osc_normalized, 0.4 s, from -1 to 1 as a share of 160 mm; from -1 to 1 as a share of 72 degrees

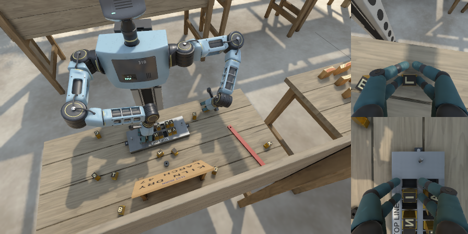R 329 -16 922, 7 -32 -95, -98 -21 0, 34, tips 19 -26 131, 19 25 131, -19 26 131, -19 -26 131. L 139 379 907, -51 -18 -84, -34 94 0, 5, tips 19 12 128, 19 -8 127, -19 -20 130, -19 20 131. Base. Camera 780 124 1791, -54 5 -84, 11 99 -1

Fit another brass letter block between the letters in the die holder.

[-0.032, -0.111, 0.326, 0.044, 0.012, 0.010, 0.33, 0.000, -0.011, 0.001, 0.000, 0.011, 0.002, 0.000, 0.010, 0.001, 0.000, 0.000, 0.000, 0.022, -0.052, 0.343, -0.001, -0.002, -0.034, 0.94, 0.000, 0.000, 0.000, 0.000, 0.000, 0.000, 0.000, 0.000, 0.000, 0.000, 0.000, 0.000, 0.000, 0.000, 0.000]
